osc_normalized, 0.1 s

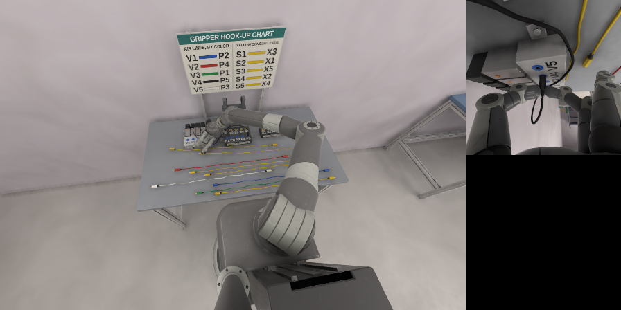R 679 236 915, 16 67 -73, -96 27 4, 6, tips 0 -17 157, 30 106 171, 0 12 159, -30 98 175. Base. Camera 5 146 1763, 51 -8 -86, -15 -99 0

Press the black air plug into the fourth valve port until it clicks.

[0.001, 0.001, 0.003, 0.000, 0.000, 0.000, 1.00, 0.000, 0.010, -0.007, 0.000, 0.000, 0.000, 0.000, -0.015, -0.016, 0.000, -0.010, 0.001, 0.000, 0.000, 0.000]
